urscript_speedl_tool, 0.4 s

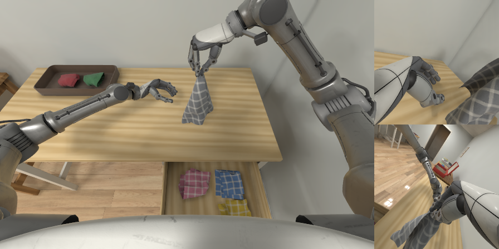R 39 331 433, -18 98 0, -98 -18 0, 0, tips 17 42 135, 26 54 136, 7 53 136, -11 52 131. L -69 530 513, 87 45 -22, -26 3 -96, 36, tips 14 -25 134, 24 -77 135, 7 -77 135, -11 -78 132. Base. Head 0 56. Camera 1520, 0 83 56, 100 0 0

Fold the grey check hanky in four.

speedl(in_tool([0.000, 0.000, 0.000, 0.00, 0.00, 0.00]), a=5) # right
rq_move(255) # right
set_thumb([0.000, 0.000, 0.000]) # right
set_index([0.000, 0.000, 0.000]) # right
set_middle([0.000, 0.000, 0.000]) # right
set_ring([0.000, 0.000, 0.000]) # right
speedl(in_tool([0.000, 0.000, 0.000, 0.00, 0.00, 0.00]), a=5) # left
rq_move(167) # left
set_thumb([0.000, 0.000, 0.000]) # left
set_index([0.000, 0.000, 0.000]) # left
set_middle([0.000, 0.000, 0.000]) # left
set_ring([0.000, 0.000, 0.000]) # left
set_base([0.000, 0.000, 0.000])
set_head([0.00, 0.00])
